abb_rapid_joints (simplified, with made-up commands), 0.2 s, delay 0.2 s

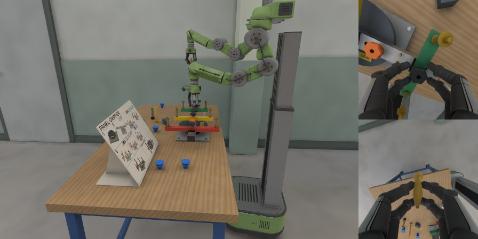R joints 26 49 54 9 121 147 -81, 604 -452 368, 0 0 -100, -100 7 0, 11, tips 19 -13 147, 18 13 147, -18 6 144, -18 -6 144. L joints -12 -25 78 53 131 133 -94, 463 117 141, 0 0 -100, 55 -84 0, 34, tips 19 26 146, 18 -24 146, -18 -23 147, -18 27 146. Torso joints 839. Base. Camera 171 1609 572, 25 -91 -33, -97 -25 -2
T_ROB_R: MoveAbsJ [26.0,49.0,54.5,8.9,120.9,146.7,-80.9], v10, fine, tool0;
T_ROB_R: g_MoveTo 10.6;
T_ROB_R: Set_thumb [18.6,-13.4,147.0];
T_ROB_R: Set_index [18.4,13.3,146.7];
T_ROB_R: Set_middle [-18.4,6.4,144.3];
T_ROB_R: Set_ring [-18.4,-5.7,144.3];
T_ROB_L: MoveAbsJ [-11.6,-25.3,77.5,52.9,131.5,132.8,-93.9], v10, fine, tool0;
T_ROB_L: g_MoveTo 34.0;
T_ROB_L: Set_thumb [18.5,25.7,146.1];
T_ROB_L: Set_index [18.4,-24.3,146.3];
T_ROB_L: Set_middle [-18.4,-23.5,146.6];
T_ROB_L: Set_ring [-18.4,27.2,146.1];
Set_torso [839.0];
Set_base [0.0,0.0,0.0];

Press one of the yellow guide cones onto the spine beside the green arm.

T_ROB_R: MoveAbsJ [26.0,49.1,54.4,8.9,120.9,146.7,-80.9], v10, fine, tool0;
T_ROB_R: g_MoveTo 0.0;
T_ROB_R: Set_thumb [18.6,-4.1,143.2];
T_ROB_R: Set_index [19.4,-1.7,140.7];
T_ROB_R: Set_middle [-18.4,-0.6,141.3];
T_ROB_R: Set_ring [-18.4,1.3,141.2];
T_ROB_L: MoveAbsJ [-11.8,-21.2,68.1,61.8,126.6,139.3,-43.0], v200, fine, tool0;
T_ROB_L: g_MoveTo 33.4;
T_ROB_L: Set_thumb [18.6,25.4,146.1];
T_ROB_L: Set_index [18.4,-25.0,146.1];
T_ROB_L: Set_middle [-18.4,-24.0,146.7];
T_ROB_L: Set_ring [-18.4,25.5,146.2];
Set_base [-0.2,0.1,0.0];
